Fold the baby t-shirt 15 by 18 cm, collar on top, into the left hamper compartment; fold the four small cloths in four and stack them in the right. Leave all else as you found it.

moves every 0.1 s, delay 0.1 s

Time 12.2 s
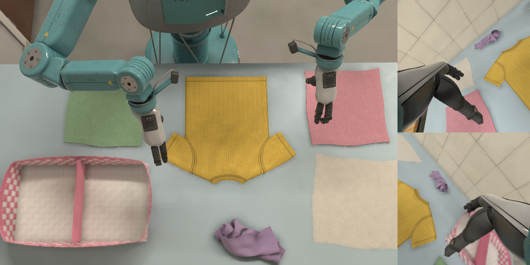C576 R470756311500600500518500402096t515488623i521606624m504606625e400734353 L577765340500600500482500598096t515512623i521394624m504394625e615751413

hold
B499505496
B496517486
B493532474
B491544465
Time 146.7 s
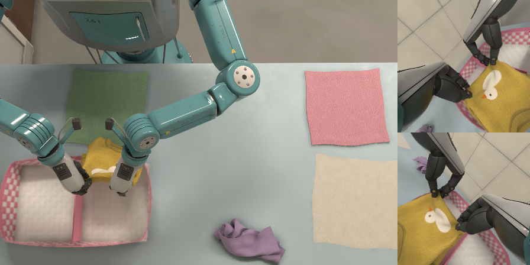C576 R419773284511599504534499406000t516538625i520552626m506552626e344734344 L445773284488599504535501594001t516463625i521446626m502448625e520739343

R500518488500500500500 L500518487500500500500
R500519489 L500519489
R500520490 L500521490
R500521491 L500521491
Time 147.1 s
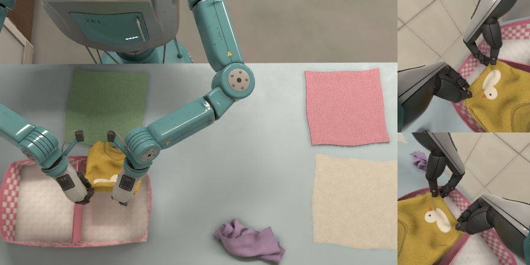C576 R419780280511599504534500406000t516538625i520552626m506552626e346737344 L445780280488599504535500594001t516463625i521446626m502448625e518740343

R500521491 L500520491
R499521492 L500520492
R499519492 L500519492
R500518493 L500519493
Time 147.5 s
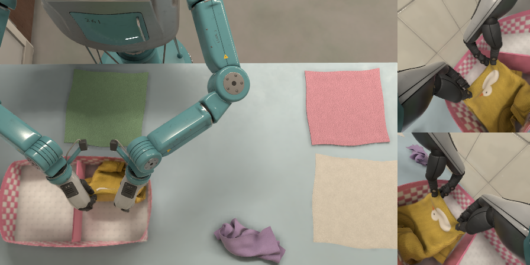C576 R419790276511599504534500406000t516538625i520552626m506552626e350742344 L445790275488599504535501594001t516463625i521446626m502448625e515745343

R500517494 L500518494
R500517495 L500517494
R500515494 L500515494
R500512493 L501512494
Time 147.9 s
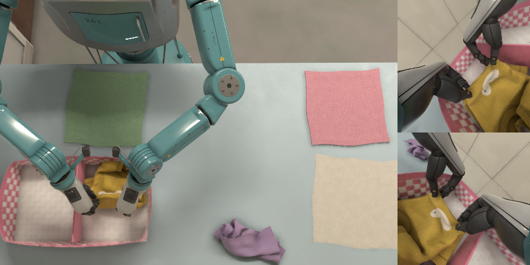C576 R419796273511599504534500406000t516538625i520552626m506552626e352745344 L445796273488599504535501594001t516463625i521446626m502448625e513748344

R500509493 L501509493
R500507493 L500507493
R500506492499500500500 L500505492499500500500
R500505491 L500505491
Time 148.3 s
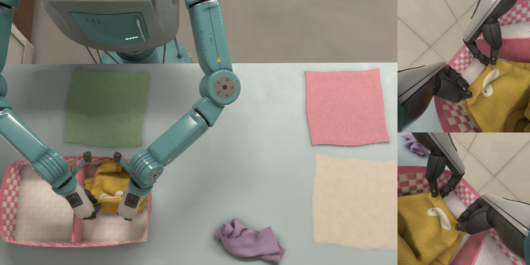C576 R419800270511599504534500406000t516538625i520552626m506552626e355747344 L445800270488599504535501594001t516463625i521446626m502448625e510749343

R500504491498500500500 L500504491498500501500
R500503491498500499500 L500503491
R499502491 L500503491
R500502491499500500500 L500502491498500500500
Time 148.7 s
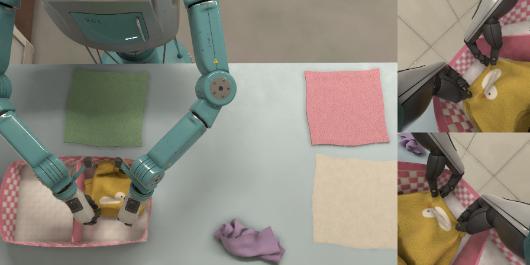C576 R419802266512599502534497406000t516538625i520552626m506552626e358747343 L445802266487599502535503594001t516463625i521446626m502448625e507750343

R500501491498500500500 L500501491
R500501491498501499500 L501501491498500501500
R500501490498500499500 L500500491
R500501490498500499500 L500501490498500500500
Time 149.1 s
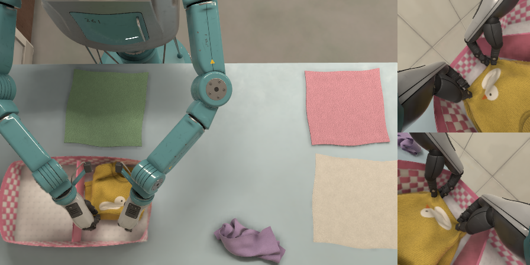C576 R419802262513599499534495406000t516538625i520552626m506552626e361748343 L445802262486599499535506593001t516463625i521446626m502448625e504750342

R499500490498500500500 L500501490498500500500
R500500491498500500500 L500500491498500501500
R500500491498500499500 L500500492
R500501492 L500500492499499500500
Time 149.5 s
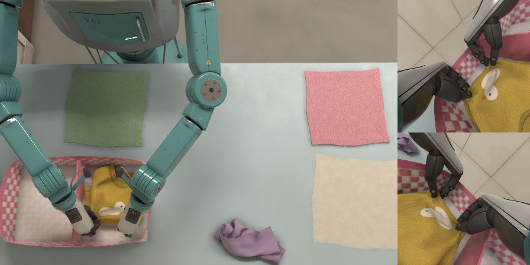C576 R419802258514599496534492406000t516538625i520552626m506552626e365747342 L445802258486599497535508593001t516463625i521446626m502448625e500749342

R500501495 L500500494499499500500
R500500497499500500500 L500500496499500500500
hold
hold
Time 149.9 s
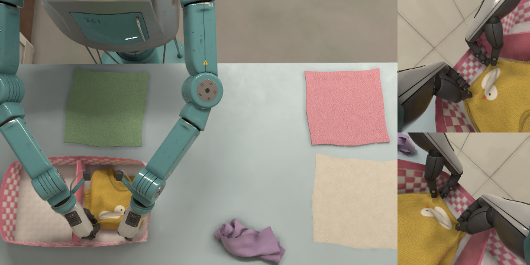C576 R419802256514599495534491406000t516538625i520552626m506552626e366747342 L445802256486599496535509593001t516463625i521446626m502448625e498749341

hold
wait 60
R500498500 L500498501
R500495501501500500500 L500495502501500500500
R501490503e495491498 L500490503e507493498
